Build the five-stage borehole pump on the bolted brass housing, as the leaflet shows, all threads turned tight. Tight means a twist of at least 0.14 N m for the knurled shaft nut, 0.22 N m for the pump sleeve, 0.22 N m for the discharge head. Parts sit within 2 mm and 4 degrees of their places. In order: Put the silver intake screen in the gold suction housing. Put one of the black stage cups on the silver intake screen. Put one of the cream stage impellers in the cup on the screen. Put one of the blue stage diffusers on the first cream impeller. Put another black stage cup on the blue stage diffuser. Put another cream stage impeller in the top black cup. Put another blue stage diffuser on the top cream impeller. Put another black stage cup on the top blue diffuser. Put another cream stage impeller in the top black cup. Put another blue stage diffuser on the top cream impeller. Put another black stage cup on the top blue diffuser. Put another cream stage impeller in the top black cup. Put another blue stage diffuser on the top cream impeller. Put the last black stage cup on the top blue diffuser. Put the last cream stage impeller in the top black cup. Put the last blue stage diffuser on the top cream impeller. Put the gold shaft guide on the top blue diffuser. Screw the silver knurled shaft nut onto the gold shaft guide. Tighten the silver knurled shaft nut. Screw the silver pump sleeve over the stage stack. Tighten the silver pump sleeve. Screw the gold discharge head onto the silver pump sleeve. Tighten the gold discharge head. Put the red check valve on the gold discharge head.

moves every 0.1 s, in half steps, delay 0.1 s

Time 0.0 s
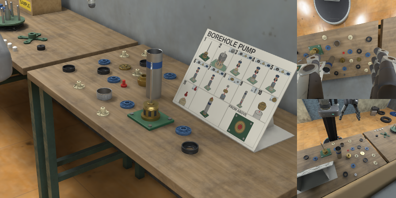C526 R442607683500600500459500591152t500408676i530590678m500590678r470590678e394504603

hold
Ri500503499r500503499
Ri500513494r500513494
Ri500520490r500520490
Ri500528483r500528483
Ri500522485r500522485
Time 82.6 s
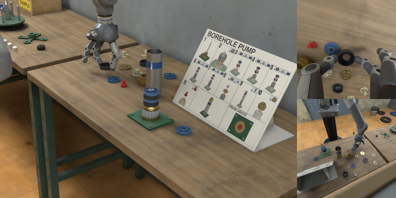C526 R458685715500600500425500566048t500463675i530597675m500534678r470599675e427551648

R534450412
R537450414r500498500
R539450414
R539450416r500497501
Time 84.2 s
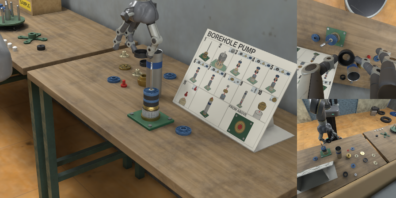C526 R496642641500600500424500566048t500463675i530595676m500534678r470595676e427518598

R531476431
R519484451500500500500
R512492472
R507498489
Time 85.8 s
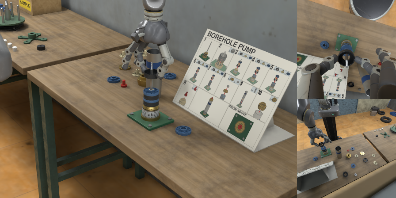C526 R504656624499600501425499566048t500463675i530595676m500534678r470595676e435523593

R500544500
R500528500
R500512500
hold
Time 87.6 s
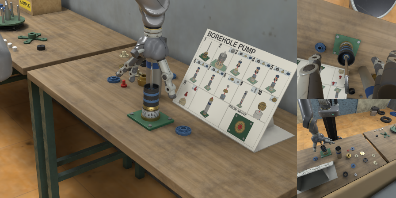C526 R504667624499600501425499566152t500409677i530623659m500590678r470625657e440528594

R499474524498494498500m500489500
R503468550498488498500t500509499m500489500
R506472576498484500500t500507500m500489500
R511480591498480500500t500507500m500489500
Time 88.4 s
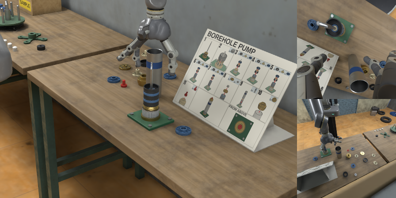C526 R506660651499600499413500549111t500428677i530623659m500562678r470625657e441533606

R504520600500482500500t500508500m500489500
R501526599500482498500t500509499m500488496
R495528596502484498500t500509499m500488491
R489532594502486500500t500510499m500488485
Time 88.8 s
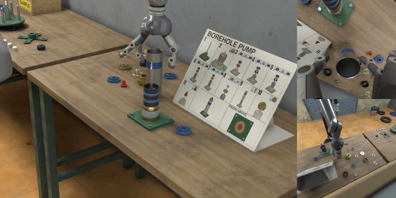C526 R507664673499600498407500536089t500436676i530623659m500549678r470625657e445544618

R483534593502486500500t500510500m500488486
R478538592502486498500t500509500m500490490
R474538588502486498500t500512493m500497496
R468540587502488498500t500512489m500498499
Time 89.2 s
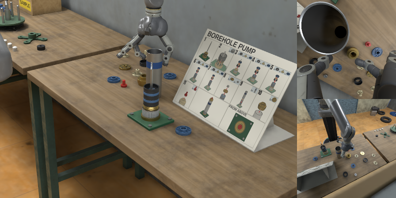C526 R504672694499600498403500526062t500447676i530623659m500533661r470625657e445556631

R465544584502488498500t500512485m500498500
R463548582502488500500t500512487
R463546572502490500500t500507496m500498499
R466544559502492500500t500499503i500499500m500494498r500497503
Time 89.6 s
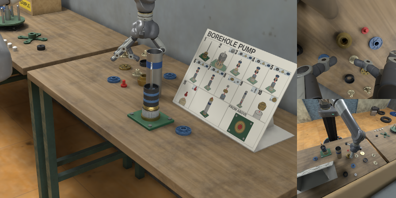C526 R496681713499600499401500517044t500463662i530623659m500530660r470625657e442570643

R475536542504492499500t500497502i500502498m500499500r500500499
R487528524t500500497m500501501r500500499
R495516509502498498500t500503496
Rt500504497
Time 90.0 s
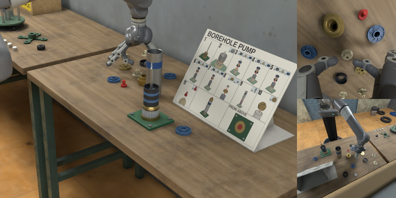C526 R490690723499600500401499511041t500464661i530621661m500528660r470623658e440579649

Rr500501500
Ri500504496r500500501
R500500500r500500501
Rt500501500
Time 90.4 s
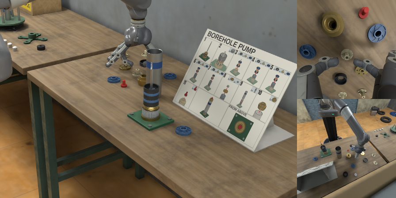C526 R490690723500600500401500511039t500467658i530622660m500529660r470626656e439579649

Ri500504496
Ri500503497
hold
R498506500t500505500m500495500
R498518500
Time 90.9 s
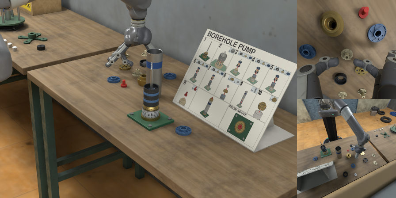C526 R490691723500600500401500511038t500468658i530621660m500529660r470623658e439579649

R496526501t500505500m500495500
R498526500t500504500m500495500
R500520500m500495500
R500514500t500503500m500495500
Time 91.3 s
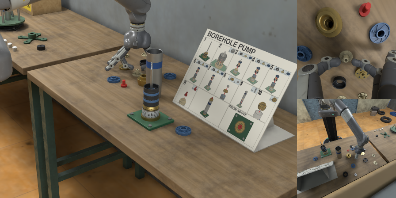C526 R490695723500600500401500511028t500473658i530621660m500524660r470623658e439582650

Rt500503500m500495500
R500502500t500504500m500495500
Rt500504500m500495500
Rt500505499m500495500
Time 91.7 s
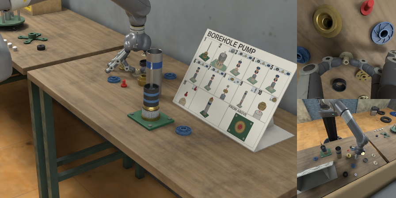C526 R490697723500600500401500511019t500476659i530621660m500518660r470623658e440584650

R500498500t500505499m500495500
Rt500500499m500499499
Rt500501499i500502498m500497498r500500499
Rt500502498i500498502m500494496r500496504
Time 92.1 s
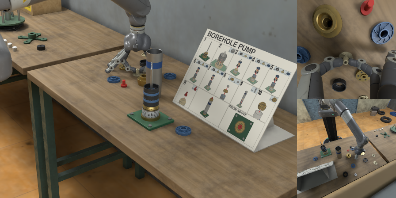C526 R490697723500600500401500511012t500479658i530621660m500514661r470623658e440584650

Ri500494505r500492507
R500494498t500504498i500492506m500494497r500491507
R499482496500502500500i500492506r500492506
R502462486500508500500i500493505r500493505
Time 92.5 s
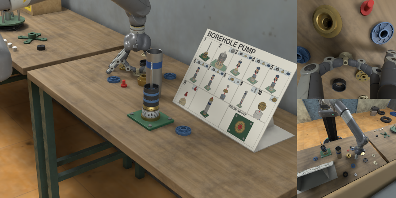C526 R490697723500600500401500511010t500479657i530616665m500513659r470616665e440583650

R504442471500514502500i500494504r500494504
R506424457500518502500i500495503r500495503
R503416447500522500500r500496503
R500414443498526500500i500496502r500496502
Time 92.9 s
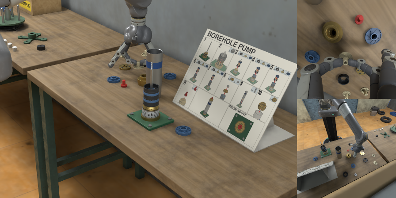C526 R490685717500600500402500520010t500480657i530607670m500513659r470608670e441570645

R498414442498528502500i500496502
R499416437498530502500t500503499i500495502r500499500
R499418434498532502500i500495502r500497501
R501422431498534502500i500495502r500495502
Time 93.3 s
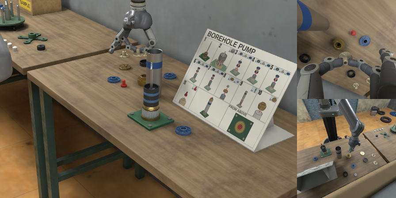C526 R490666704500600500409500541010t500480657i530602673m500513659r470604672e438549635

R506426426498534500500i500494503r500494503
R513434421498534500500r500494503
R519444415500534502500
R522456410498532502500e482458456
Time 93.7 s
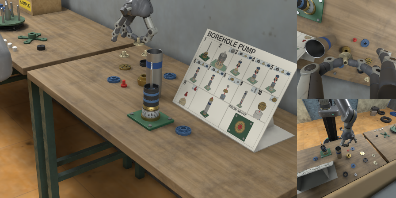C526 R492650688501600500422500563010t500480657i530596676m500513659r470598675e433533624

R525464406498530502500e482464460
R525472406498528502500
R527480401498526500500
R527486399500524500500
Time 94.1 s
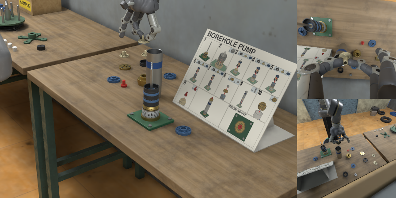C526 R497641668500600500439500579010t500480657i530595677m500513659r470596676e429525613

R523490400500522500500
R520492398498520500500
R516494397498520500500
R511498406500518502500
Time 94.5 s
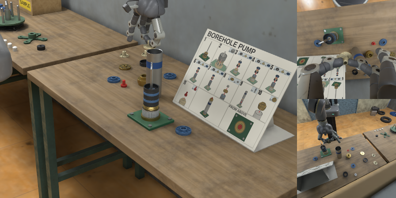C526 R502639645500600500454500589010t500480657i530595677m500513659r470596676e427520604

R507498416500516500500
R503500435498514500500
R499500460498510500500
R500502482
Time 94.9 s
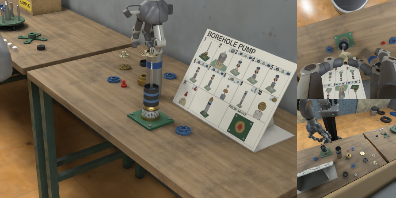C526 R504639626500600500466500594010t500480657i530594677m500513659r470596676e426517597

R499502494498502500500
R500500498
R500500500500500500500
hold
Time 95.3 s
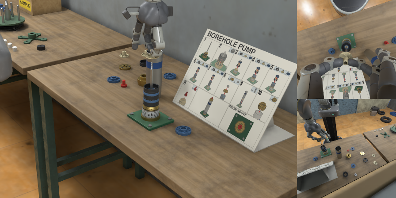C526 R504639624500600499468500595010t500480657i530594677m500513659r470596676e426517596

hold
R498502502500496500500
R498506502500490500500
R500510500502484500500
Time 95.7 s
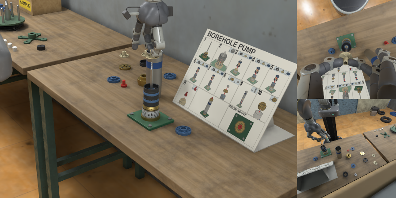C526 R504639624500600500467500594010t500480657i530594677m500513659r470596676e426517596

R500514502502480500500
R498516502500482500500
R498520502500488500500
R500524500500494500500
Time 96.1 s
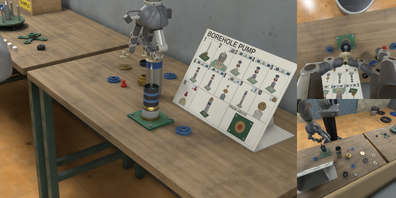C526 R504642624500600500455500589010t500480657i530594677m500513659r470596676e427518595

R500526498
R500526500
R500526502
R500528500
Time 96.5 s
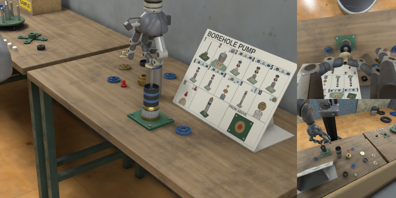C526 R504648624500600500452500588010t500480657i530594677m500513659r470596676e430520596

R500534500
R500548500
R500560500
R500560500
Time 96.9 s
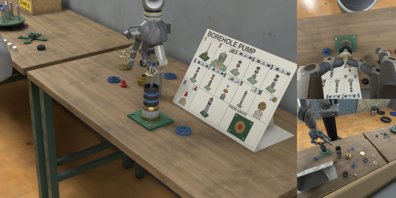C526 R504656624500600500452500588010t500480657i530594677m500513659r470596676e434523597

R500550500
R500534500
R500524500
hold
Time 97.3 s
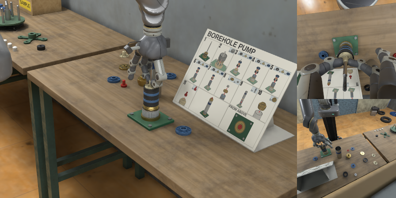C526 R504667624500600500452500588010t500480657i530594677m500513659r470596676e439528598

R500504500
hold
R500500500
hold
hold
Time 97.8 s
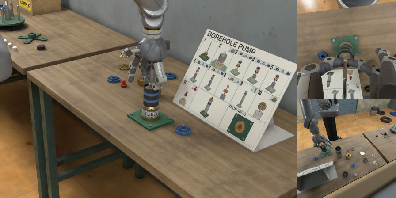C526 R504669624500600500452500588010t500480657i530594677m500513659r470596676e440529598

R500498500t500502500m500497499
Rt500501500m500499500
R500498500t500498500m500501500
R500496500t500497499m500503499
R496490499t500496499m500504499
R487482496500496500500t500492500i500509496m500510500r500508496
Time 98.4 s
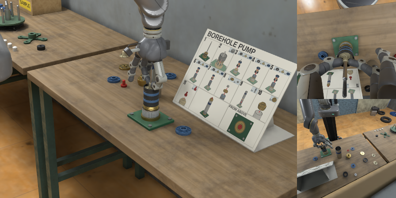C526 R504668624500600500452500588013t500478658i530594677m500514660r470596676e439529598

R465470497500492500500t500488502i500517491m500515501r500517490
R444464502500490498500t500492502i500521487r500520487
R427468524500484498500t500495500i500519487r500516489
R420478547500478500500i500513490r500513491
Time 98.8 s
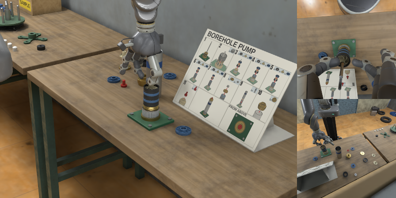C526 R496662624501600500448500585036t500468659i530609669m500527660r470609668e433522596

R424490563500474500500i500509493r500508494
R432498576500472500500r500506495e472488532
R443504583500472502500i500505496e485498538
R451512587500472502500
